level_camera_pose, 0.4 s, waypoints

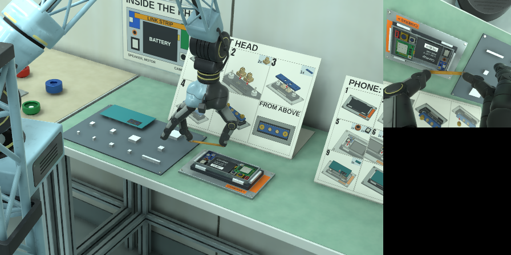R 68 897 1530, 0 100 0, -97 0 23, 73, tips 0 -50 174, 30 110 167, 0 47 175, -30 111 167. Camera 975, 2 49 87, 100 -3 0
R517724633500600500403500523073t500500500i500500500m500500500r500500500

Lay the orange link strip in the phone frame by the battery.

R531727627501600501413500549059t500506499m500492499
